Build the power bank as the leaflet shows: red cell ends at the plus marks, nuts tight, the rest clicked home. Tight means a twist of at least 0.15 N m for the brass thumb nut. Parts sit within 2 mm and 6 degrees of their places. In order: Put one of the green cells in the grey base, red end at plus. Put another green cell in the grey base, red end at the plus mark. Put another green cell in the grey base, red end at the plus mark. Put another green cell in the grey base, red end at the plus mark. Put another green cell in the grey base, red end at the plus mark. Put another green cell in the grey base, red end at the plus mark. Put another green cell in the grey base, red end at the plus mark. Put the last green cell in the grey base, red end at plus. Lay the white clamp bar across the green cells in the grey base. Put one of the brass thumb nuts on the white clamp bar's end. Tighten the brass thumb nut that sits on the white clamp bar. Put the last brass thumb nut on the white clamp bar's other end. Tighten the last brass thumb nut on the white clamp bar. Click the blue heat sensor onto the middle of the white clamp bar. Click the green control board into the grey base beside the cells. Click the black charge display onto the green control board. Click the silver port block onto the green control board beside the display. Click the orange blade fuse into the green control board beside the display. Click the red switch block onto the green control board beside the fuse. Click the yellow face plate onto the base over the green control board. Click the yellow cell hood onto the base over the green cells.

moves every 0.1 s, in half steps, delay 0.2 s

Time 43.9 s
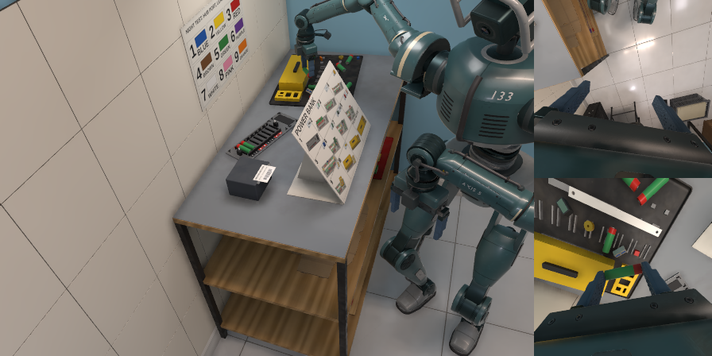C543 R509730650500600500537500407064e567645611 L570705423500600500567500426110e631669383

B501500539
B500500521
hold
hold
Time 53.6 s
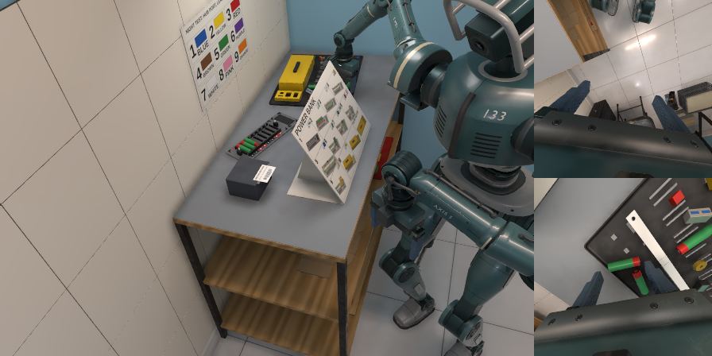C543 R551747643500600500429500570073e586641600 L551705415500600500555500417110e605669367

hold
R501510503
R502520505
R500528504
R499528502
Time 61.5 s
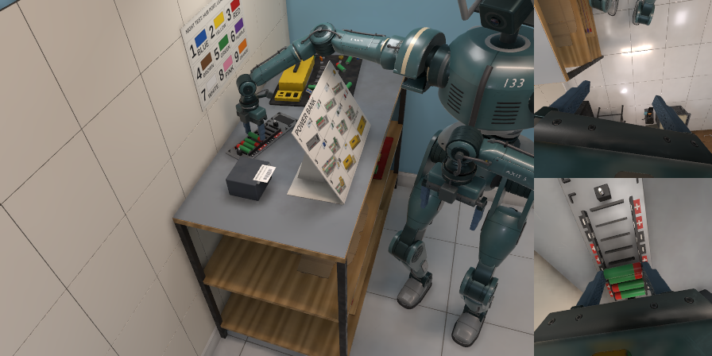C543 R461750584501600500574499433064e530667596 L586705430500600500575500434110e651669397

R500504500
hold
hold
hold
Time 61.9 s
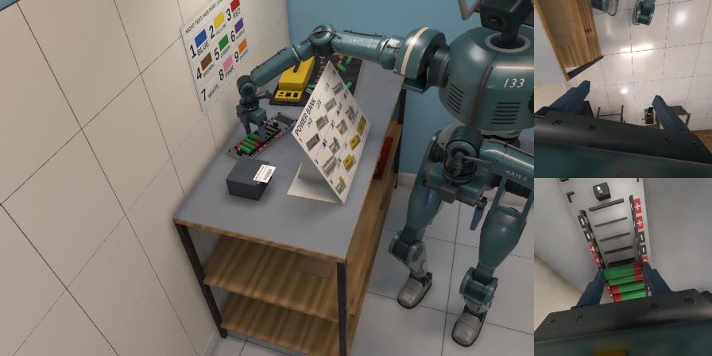C543 R461751584501600500574499433064e530667596 L586705430500600500575500434110e651669397

R499506502
R499512502
R500512500
R500508500
hold
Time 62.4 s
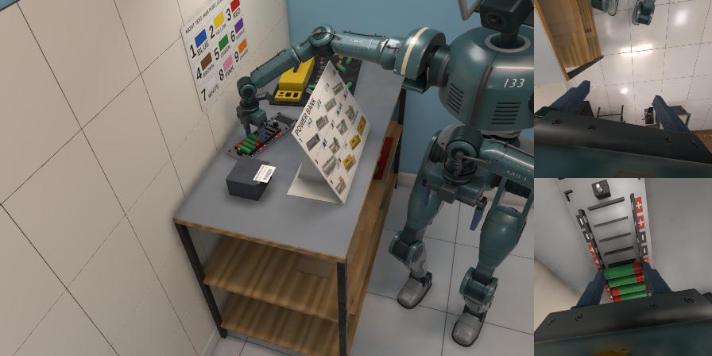C543 R461753584501600500574499433064e529668595 L586705430500600500575500434110e651669397

R500500500500500500514
R500500500500500500507
hold
hold
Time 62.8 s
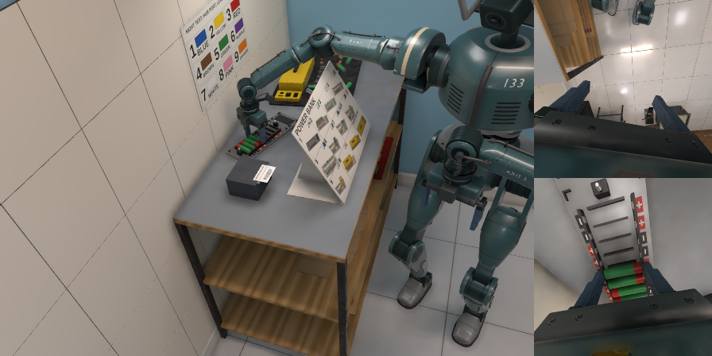C543 R461753584501600500574499433071e529668595 L586705430500600500575500434110e651669397

R500496500
R501476498
R502450501
R504430511
R508426522500502500500
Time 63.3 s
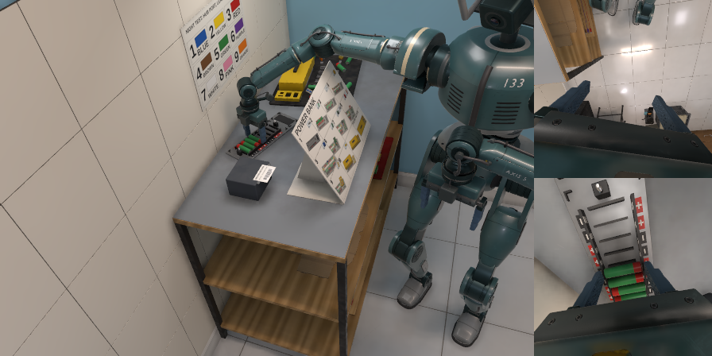C543 R461750584501600500574499433071e530666596 L586705430500600500575500434110e651669397

R513442531500506500500
R515466535500506500500
R508484525500504500500
hold
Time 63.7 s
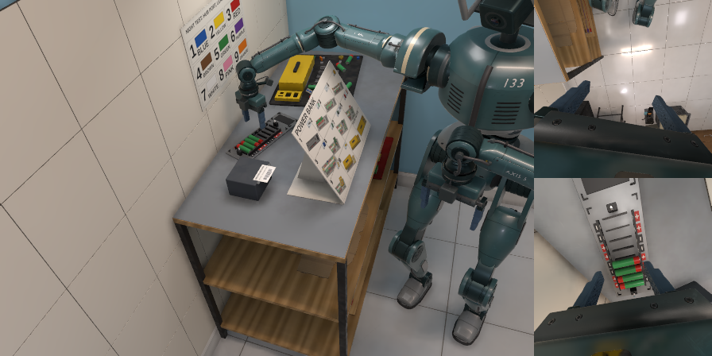C543 R463736589500600500572500431071e535661602 L586705430500600500575500434110e651669397

R500500500
hold
B500500499
B497498489
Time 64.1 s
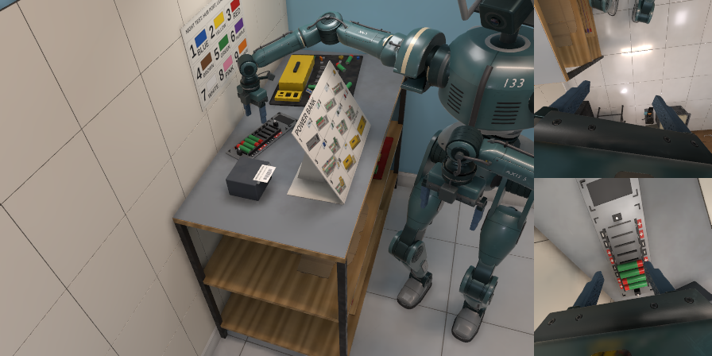C543 R464735591500600500572500430071e536661602 L586705430500600500575500434110e651669397

B491495473
B484492456
B478490444
B477489439
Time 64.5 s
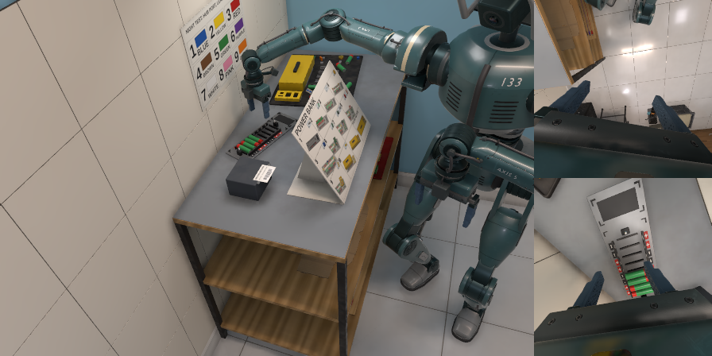C543 R471735607500600500566500425071e543661613 L580705437500600500571500429110e643669401

B479490443
B483492452
B489495469
B495498487
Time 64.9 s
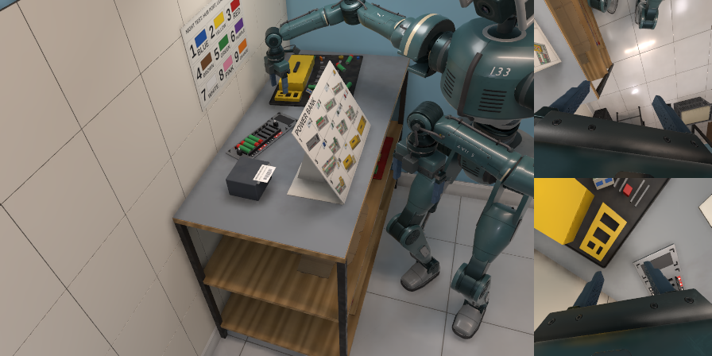C543 R491735645500600500553500415071e564661638 L571705459500600500558500418110e627669412

hold
R499500497
hold
hold
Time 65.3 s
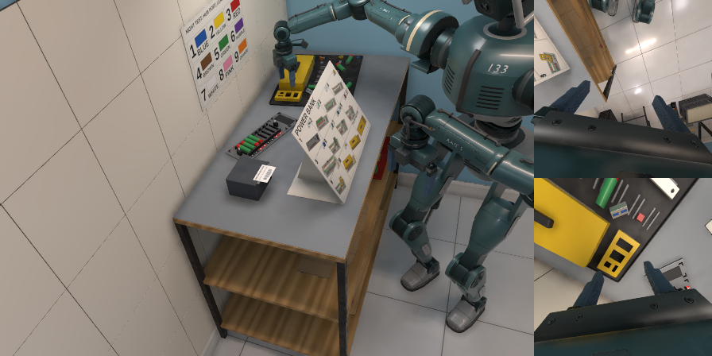C543 R494735649500600500551500414071e567661641 L570705461500600500556500417110e625669413

hold
hold
R522500521500502500505
R544500544500504500500
R570498569500506500500
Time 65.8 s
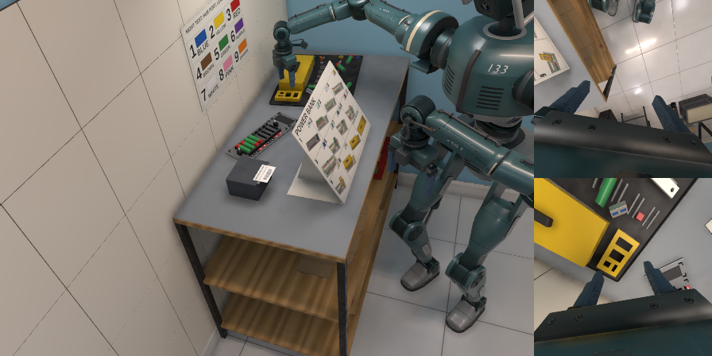C543 R495735649500600500551500414071e568660641 L570705461500600500556500417110e625669413

R588498583500506500497
R598500594500508500500
R604502597500508500500
R604502597500508500500
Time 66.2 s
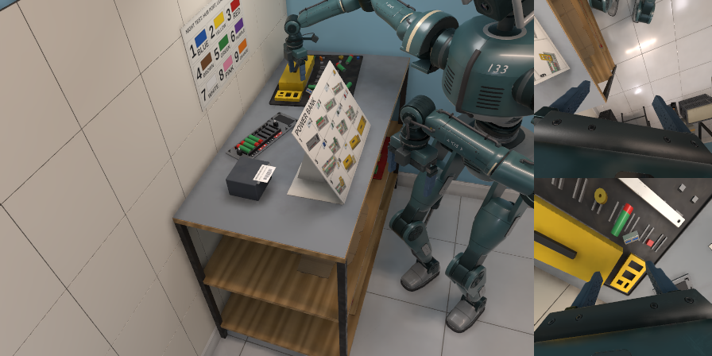C543 R511735664500600500547500412073e580652646 L570705461500600500556500417110e625669413

R605504595500508500500
R608512592500510500500
R609518586501510498500
R600522575501508498500
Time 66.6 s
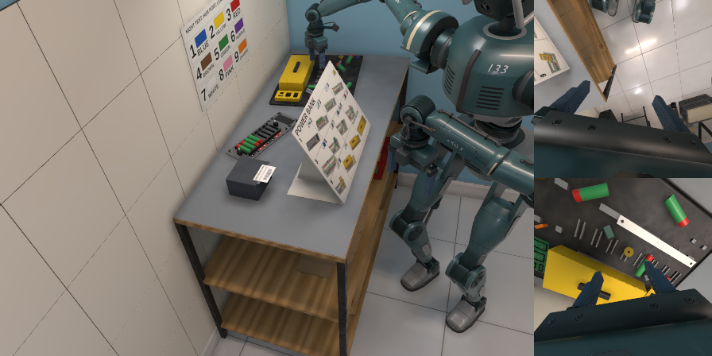C543 R533736685500600500542500409073e592651648 L570705461500600500556500417110e625669413

R582528561502506501500
R555538540502504501500
R529542519
R508528506
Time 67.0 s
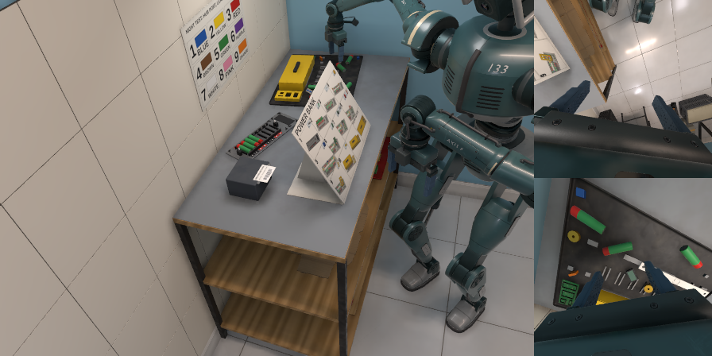C543 R553742700499600500536500407073e600656650 L570705461500600500556500417110e625669413

R501510503501500498500
hold
R500500500
R500502500
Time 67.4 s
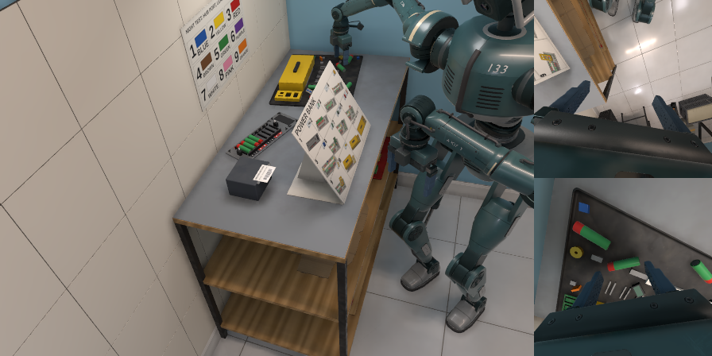C543 R555747701500600500536500407073e599659650 L570705461500600500556500417110e625669413

R498510499
R497518497
R497526497
R498526499
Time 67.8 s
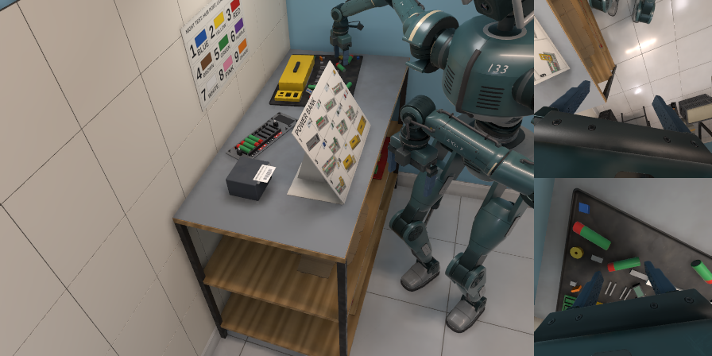C543 R555748701500600500536500407073e599660650 L570705461500600500556500417110e625669413

R499520502
R500514500
R500510500
R500508500
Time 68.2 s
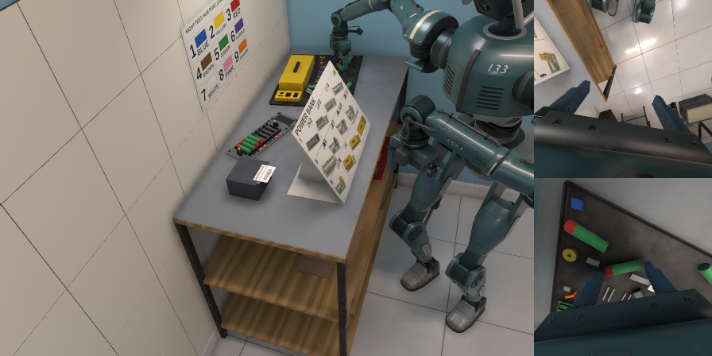C543 R554753701500600500536500407073e597663650 L570705461500600500556500417110e625669413

hold
hold
hold
R500500500500500500485
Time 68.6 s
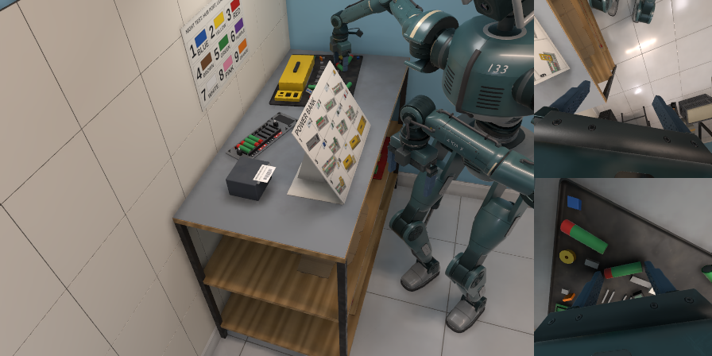C543 R554754701500600500536500407073e597664650 L570705461500600500556500417110e625669413

hold
hold
hold
R500486500
R500460500
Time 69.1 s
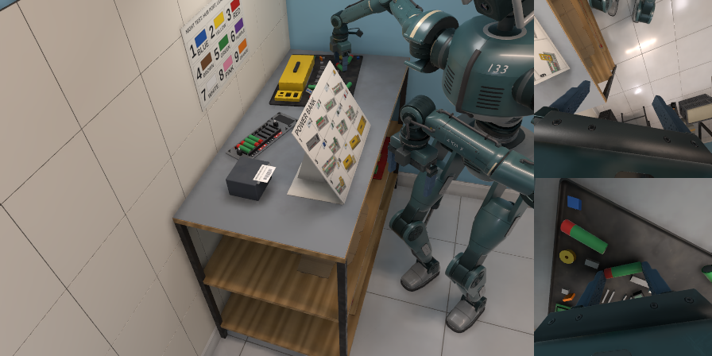C543 R554755701500600500536500407064e597664650 L570705461500600500556500417110e625669413

R493436490
R476420474
R452428450500498500500
R430448427498496499500
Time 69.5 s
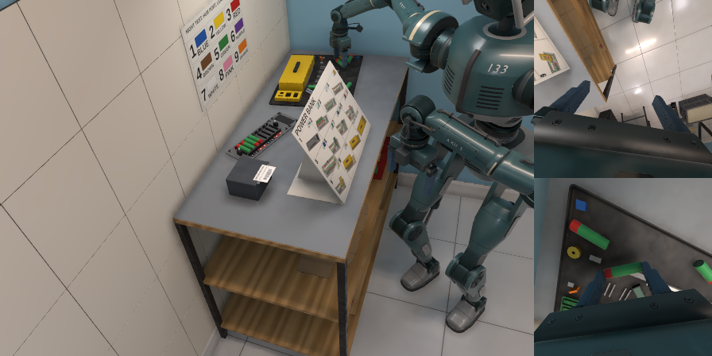C543 R553745699500600500536500407064e600655650 L570705461500600500556500417110e625669413

R418468418498496499500e473462488
R423478422499496502500
R436484432499496502500
R451488448
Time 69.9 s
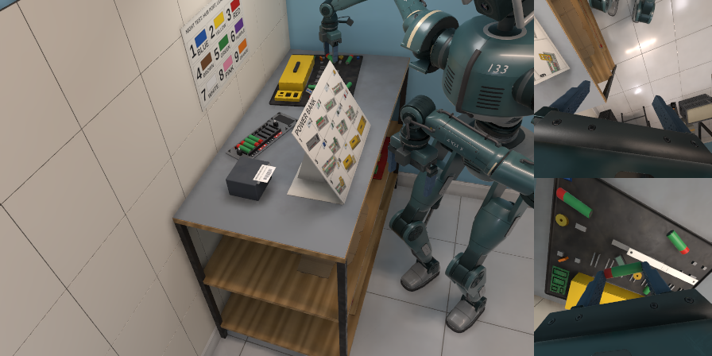C543 R539734685501600501538500408064e595646648 L570705461500600500556500417110e625669413

R469492466
R485498485
hold
hold
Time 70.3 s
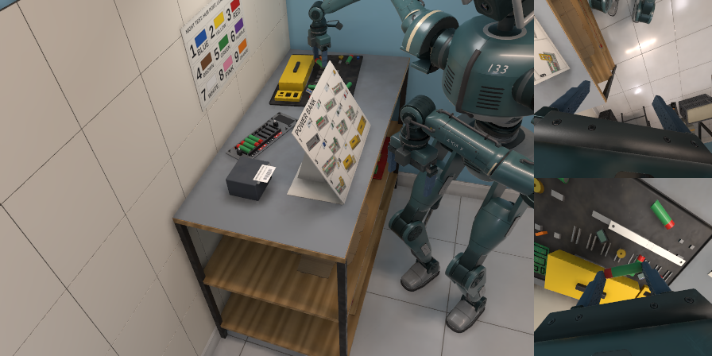C543 R530732675500600500539500408064e592645647 L570705461500600500556500417110e625669413

hold
B502501505
B507504518
B513507536
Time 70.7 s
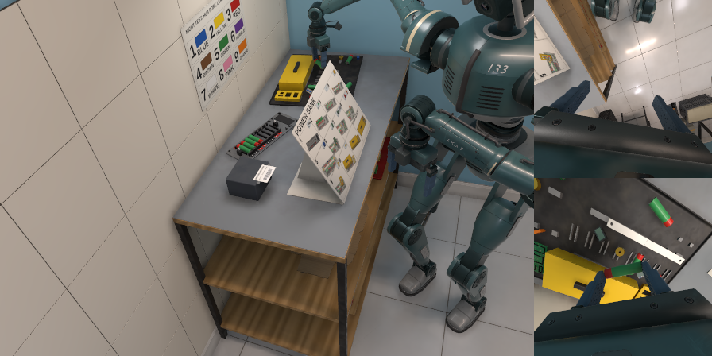C543 R529732674500600500540500408064e592645647 L570705461500600500556500417110e625669413

B518510552
B521512560
B521513560
B518511554
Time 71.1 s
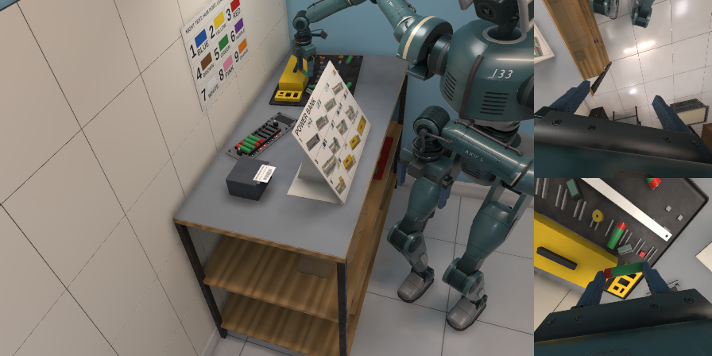C543 R507732650500600500552500415064e573646631 L577705444500600500567500426110e638669404

B513508540
B507504522
hold
hold
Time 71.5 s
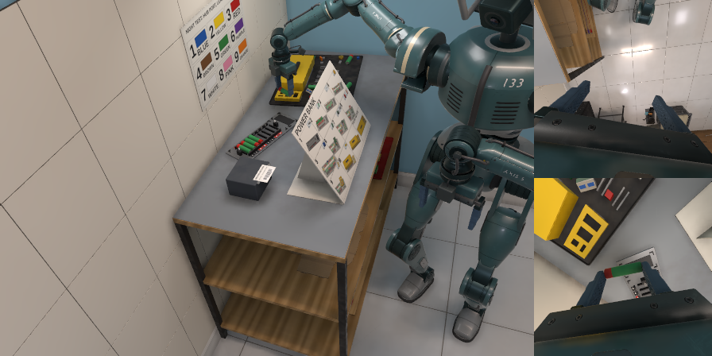C543 R491732625500600501562501422064e558645615 L586705429500600500576500435110e651669397

hold
hold
hold
hold
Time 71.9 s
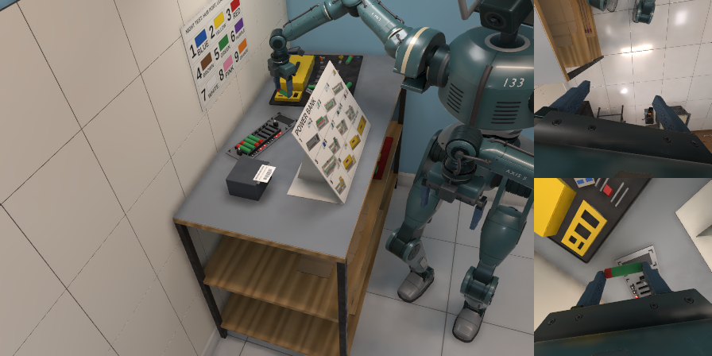C543 R491732626500600500562500421064e559645615 L586705430500600500575500434110e651669398

R498500496
R486502476500498500500
R469504449500494500500
R451510421500492500500
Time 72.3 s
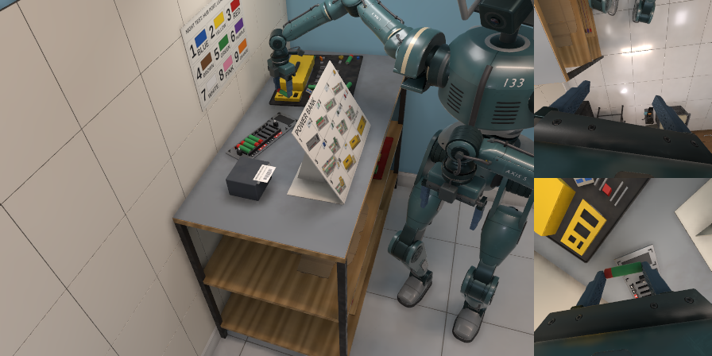C543 R490732624500600500562500422064e558646615 L586705430500600500575500434110e651669398

R437514397500490500500
R427518387500486500500
R423522389500486500500
R426532404500486500500
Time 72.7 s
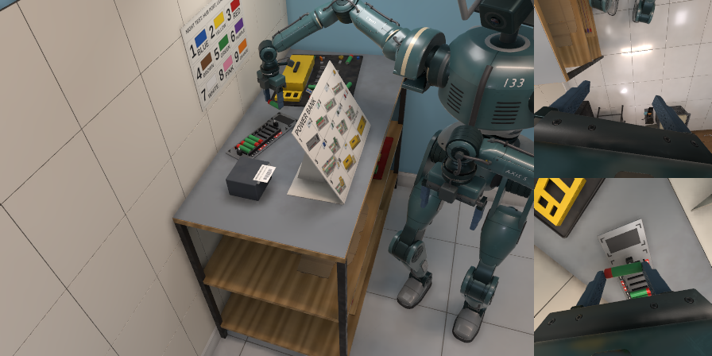C543 R477735604500600500568500427064e547650609 L586705430500600500575500434110e651669398

R438542424500488500500
R464552458499492502500
R486552486
R499532502
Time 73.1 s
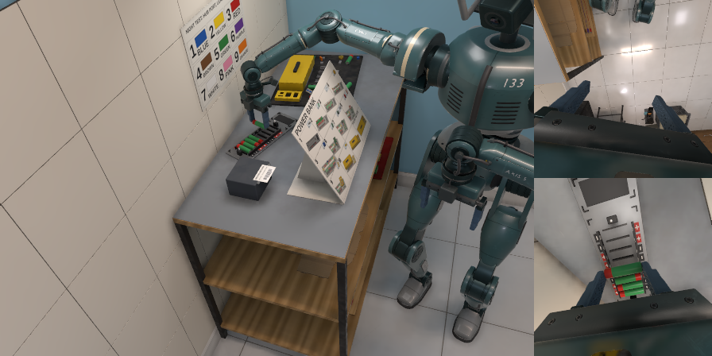C543 R465743588500600500574500433064e534662600 L586705430500600500575500434110e651669398

R502512501
hold
hold
R502504501
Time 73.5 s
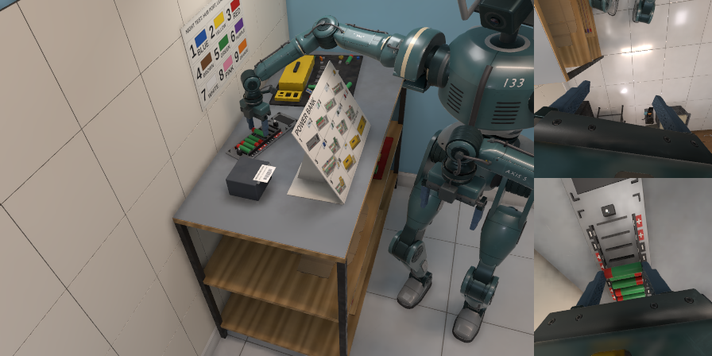C543 R465748588500600500574500433064e533663600 L586705430500600500575500434110e651669398

R503510503
R503510503
R502508501
R500506500
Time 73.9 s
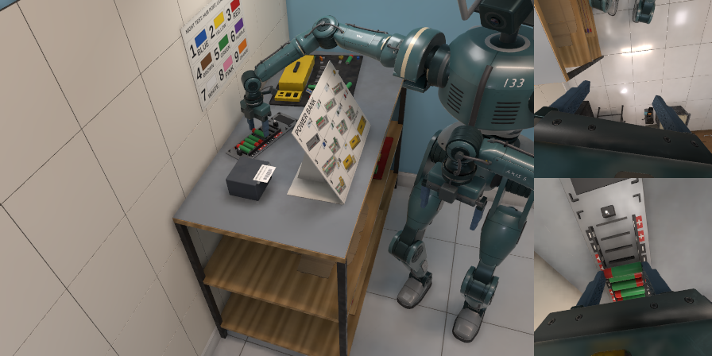C543 R465749588500600500574500433064e533663599 L586705430500600500575500434110e651669398

hold
R500504500
R500504500
R498504499
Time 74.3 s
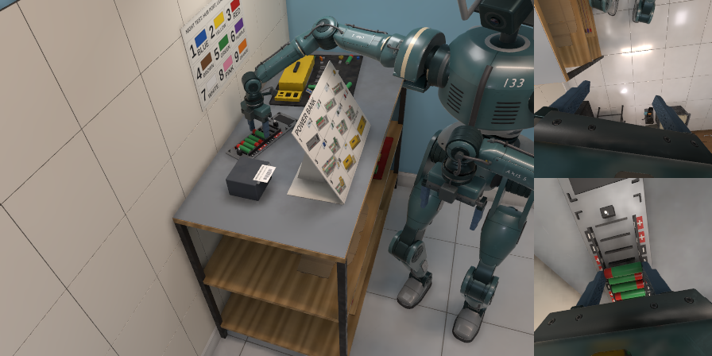C543 R465750588500600500574500433064e533663599 L586705430500600500575500434110e651669398

hold
R500500500
hold
R500500500
R500506500
R500512500
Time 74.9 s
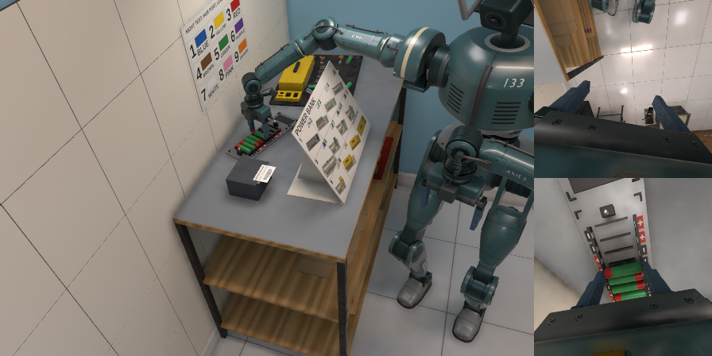C543 R465751588500600500574500433064e532664599 L586705430500600500575500434110e651669398

R500512500
R500506500
R500502500
R500502500500500500514
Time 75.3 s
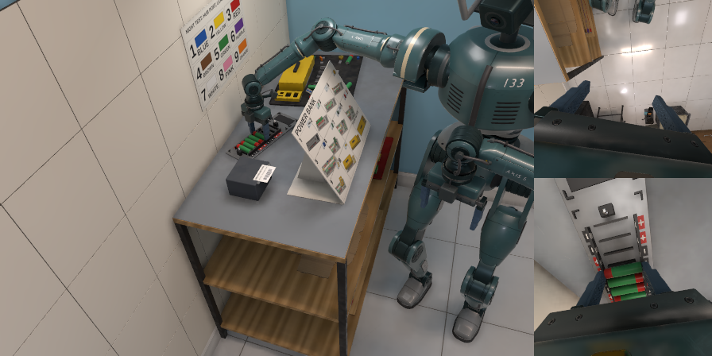C543 R465753588500600500574500433064e532664598 L586705430500600500575500434110e651669398

R500500500500500500507
hold
hold
R500496500
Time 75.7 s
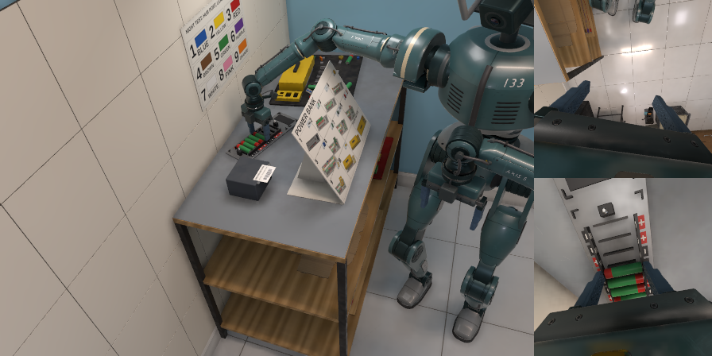C543 R465753588500600500574500433071e532665598 L586705430500600500575500434110e651669398

R500476500
R500452503
R506436521500512500500
R511436537498524499500
